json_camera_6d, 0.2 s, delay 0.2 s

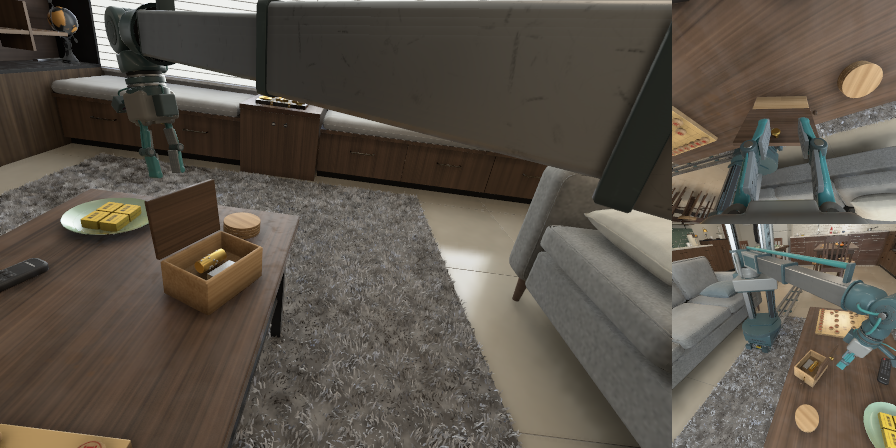R -319 -106 663, 8 94 32, 45 -32 83, 36. Base. Camera 441, 12 -89 -45
{"arm": {"position": [-0.319, -0.106, 0.663], "rotation": [-0.888, -0.077, 0.453, 0.453, -0.318, 0.833], "gripper": 0.036}, "base": [0.000, 0.000, 0.000]}

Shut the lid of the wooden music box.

{"arm": {"position": [-0.326, -0.099, 0.649], "rotation": [-0.889, -0.063, 0.454, 0.446, -0.351, 0.824], "gripper": 0.036}, "base": [0.000, 0.000, 0.000]}
